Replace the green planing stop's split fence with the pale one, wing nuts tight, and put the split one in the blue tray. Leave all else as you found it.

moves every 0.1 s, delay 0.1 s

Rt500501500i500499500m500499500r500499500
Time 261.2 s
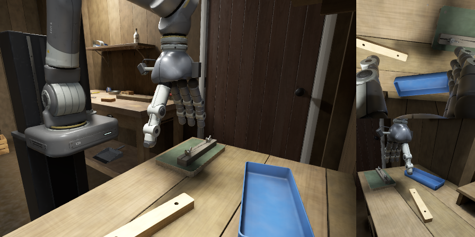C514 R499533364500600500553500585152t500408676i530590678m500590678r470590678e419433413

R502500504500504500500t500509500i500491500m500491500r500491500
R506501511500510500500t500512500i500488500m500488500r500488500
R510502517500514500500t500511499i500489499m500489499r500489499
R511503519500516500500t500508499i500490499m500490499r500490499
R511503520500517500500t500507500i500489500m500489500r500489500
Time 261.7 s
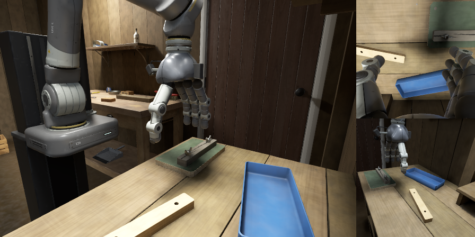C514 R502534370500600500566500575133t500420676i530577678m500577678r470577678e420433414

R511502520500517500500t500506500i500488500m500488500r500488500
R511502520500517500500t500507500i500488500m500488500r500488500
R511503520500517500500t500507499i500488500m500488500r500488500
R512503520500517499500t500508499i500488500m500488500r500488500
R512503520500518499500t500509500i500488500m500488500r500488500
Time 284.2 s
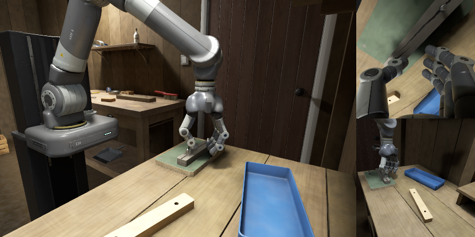C514 R521559397500600499600500506032t500472675i530528678m500527678r470527678e438439414

R477501500501496500500t500497501
R480501492501496500500
R487500486500497500500t500494501
R495500483500497500500t500494501
R501501485500497500500t500495501
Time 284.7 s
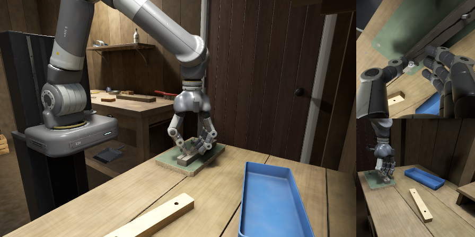C514 R512558396500600500599500514033t500471675i530528678m500527678r470527678e431436416

R504501487500497500500t500497501
R505500492
R505500496500499500500t500501500
R502500498t500502499
hold
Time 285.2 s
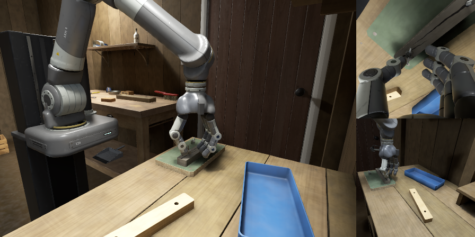C514 R514559391500600500598500518036t500468676i530528678m500527678r470527678e433437413

Rt500502500
hold
Rt500503500i500495500m500496500r500497500
R497500500500502498500t500505500i500494500m500495500r500496500
R494500499501504496500t500505500i500494500m500495500
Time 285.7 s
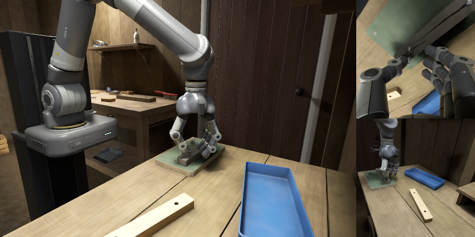C514 R514559391501600500598499518031t500471676i530526678m500526678r470526678e433437413

R492499499501506495500t500505500i500494499m500495500r500496500
R493500498501506495500t500505500i500494499m500495500r500496500
R493500499500506495500t500505500i500495500m500495500r500496500
R493500499500505496500t500505500i500496500m500495500r500496500
R496500500500503497500t500505500i500496500m500495500r500496500
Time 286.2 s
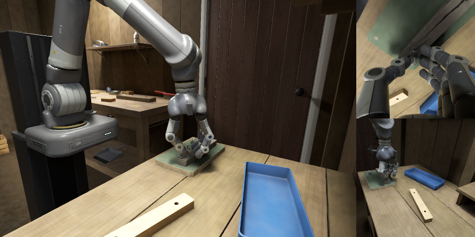C514 R510559391510600500599490507016t500478676i530517678m500518678r470520678e426434415

R499500500t500505500i500495500m500495500r500496500
Rt500505500i500495500m500495500r500496500
Rt500505500i500495500m500495500r500496500
Rt500505500i500495500m500495500r500496500
Rt500505500i500495500m500495500r500496500
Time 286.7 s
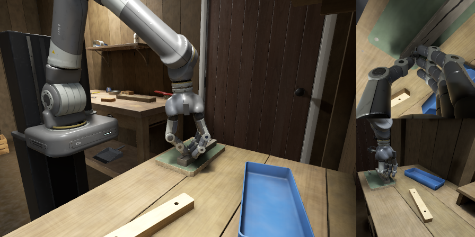C514 R510559391512599500599488505003t500485676i530511678m500511678r470514678e424434416

Rt500499500i500499500m500499500r500496500
Rt500499499r500496500
Ri500501499r500496500
Rt500505499i500497499m500496499r500500499
Rt500509497i500494498m500494498r500499499
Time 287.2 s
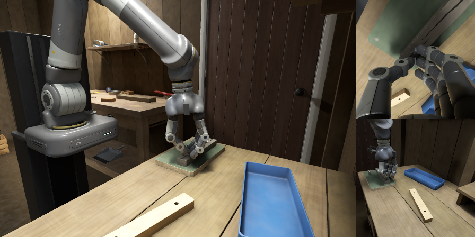C514 R510559391512599500599488505002t500485676i530510678m500510679r470508678e424434416

R500500500500498500500t500513495i500492497m500492496r500497498
R501500500500490500500t500512495m500491496
R502500500500482500500m500490496
R502499500500480500500m500489496
R502497501500482500500
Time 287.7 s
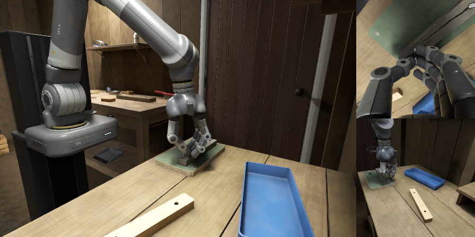C514 R511559391511599502596488524000t500489675i530508678m500511679r470506676e425434415

R501493501500488500500
R501490500500493501500
R500488500
R500488500
R500491500t500506497i500497499m500490496r500501500
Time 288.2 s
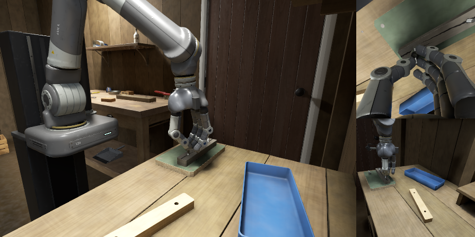C514 R511554391510599504591489539000t500489675i530507677m500511679r470506676e424434414

hold
hold
Rm500491497r500501501
R499500500501502500500
R494500503501510500500
